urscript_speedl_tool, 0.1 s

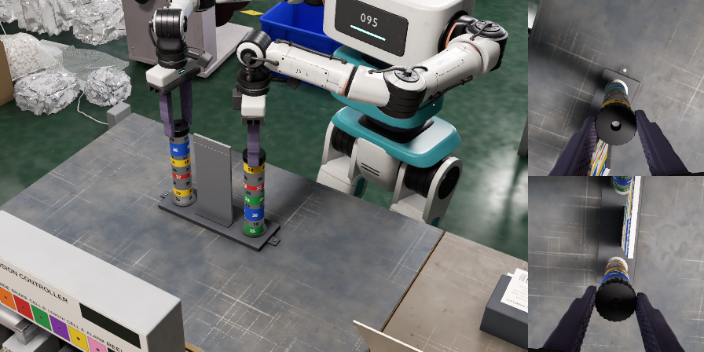R -193 948 1405, 0 100 0, -59 0 -81, 51. L -16 947 1294, 0 100 0, -2 0 -100, 49. Base. Camera 1187, 0 62 79, 100 -1 0

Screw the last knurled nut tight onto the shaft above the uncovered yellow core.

speedl(in_tool([0.000, 0.000, 0.000, -0.01, 0.00, 2.04]), a=5) # right
rq_move(163) # right
speedl(in_tool([0.000, 0.000, 0.000, 0.00, 0.00, 2.02]), a=5) # left
rq_move(167) # left
set_base([0.000, 0.000, 0.00])
